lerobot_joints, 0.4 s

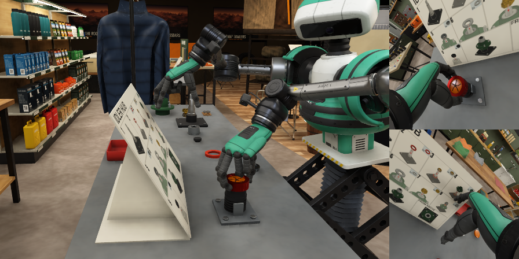R joints 97 20 -69 94 -125 97 -115, 554 8 1060, 0 0 -100, 100 0 0, 96, tips 15 -12 123, 23 106 124, 6 106 125, -10 40 66, -21 39 60. L joints -24 106 29 135 58 -71 88, 443 288 934, 0 0 -100, -91 -41 0, 49, tips 12 -13 124, 23 -78 125, 5 -76 125, -10 -41 58, -21 -40 52. Torso joints 220. Base. Camera 644 950 1249, -14 -95 -27, -99 14 2
{"right_j1.pos": 97.4, "right_j2.pos": 20.1, "right_j3.pos": -69.2, "right_j4.pos": 94.4, "right_j5.pos": -125.5, "right_j6.pos": 97.1, "right_j7.pos": -114.7, "right_grip.pos": 100, "right_thumb_x.pos": 15.1, "right_thumb_y.pos": -12.3, "right_thumb_z.pos": 123.0, "right_index_x.pos": 23.2, "right_index_y.pos": 105.5, "right_index_z.pos": 124.3, "right_middle_x.pos": 6.1, "right_middle_y.pos": 106.3, "right_middle_z.pos": 125.3, "right_ring_x.pos": -9.7, "right_ring_y.pos": 40.2, "right_ring_z.pos": 66.3, "right_little_x.pos": -21.5, "right_little_y.pos": 38.5, "right_little_z.pos": 59.8, "left_j1.pos": -24.1, "left_j2.pos": 106.5, "left_j3.pos": 28.5, "left_j4.pos": 135.4, "left_j5.pos": 58.0, "left_j6.pos": -71.4, "left_j7.pos": 88.0, "left_grip.pos": 51, "left_thumb_x.pos": 12.5, "left_thumb_y.pos": -12.9, "left_thumb_z.pos": 124.2, "left_index_x.pos": 23.3, "left_index_y.pos": -77.6, "left_index_z.pos": 125.3, "left_middle_x.pos": 5.1, "left_middle_y.pos": -75.9, "left_middle_z.pos": 125.0, "left_ring_x.pos": -9.6, "left_ring_y.pos": -40.7, "left_ring_z.pos": 57.8, "left_little_x.pos": -21.3, "left_little_y.pos": -40.3, "left_little_z.pos": 52.4, "t1.pos": 220.1, "forward.pos": 0.0, "left.pos": 0.0, "turn_left.pos": 0.0}

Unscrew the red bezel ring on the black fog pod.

{"right_j1.pos": 97.3, "right_j2.pos": 20.1, "right_j3.pos": -69.2, "right_j4.pos": 94.2, "right_j5.pos": -125.4, "right_j6.pos": 96.9, "right_j7.pos": -114.9, "right_grip.pos": 100, "right_thumb_x.pos": 14.9, "right_thumb_y.pos": -12.0, "right_thumb_z.pos": 123.1, "right_index_x.pos": 22.6, "right_index_y.pos": 105.6, "right_index_z.pos": 124.3, "right_middle_x.pos": 5.5, "right_middle_y.pos": 106.3, "right_middle_z.pos": 125.3, "right_ring_x.pos": -9.8, "right_ring_y.pos": 40.2, "right_ring_z.pos": 66.1, "right_little_x.pos": -21.3, "right_little_y.pos": 38.5, "right_little_z.pos": 59.8, "left_j1.pos": -37.9, "left_j2.pos": 131.8, "left_j3.pos": 40.5, "left_j4.pos": 122.3, "left_j5.pos": 80.9, "left_j6.pos": -91.1, "left_j7.pos": 138.5, "left_grip.pos": 35, "left_thumb_x.pos": 21.1, "left_thumb_y.pos": -49.9, "left_thumb_z.pos": 114.7, "left_index_x.pos": 21.3, "left_index_y.pos": -60.6, "left_index_z.pos": 122.3, "left_middle_x.pos": 5.2, "left_middle_y.pos": -59.9, "left_middle_z.pos": 120.0, "left_ring_x.pos": -10.1, "left_ring_y.pos": -41.5, "left_ring_z.pos": 56.6, "left_little_x.pos": -21.4, "left_little_y.pos": -41.6, "left_little_z.pos": 50.9, "t1.pos": 220.0, "forward.pos": 0.1, "left.pos": -0.1, "turn_left.pos": 0.0}
